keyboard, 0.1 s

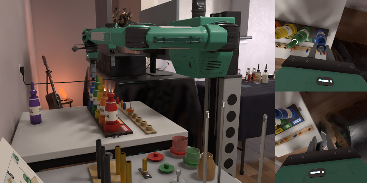R -154 132 1524, 1 100 0, -10 0 99, 33. L -244 173 1333, 0 100 0, -34 0 94, 30. Base. Camera 368, 0 20 98, 100 1 0

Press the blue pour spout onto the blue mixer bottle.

L> x30
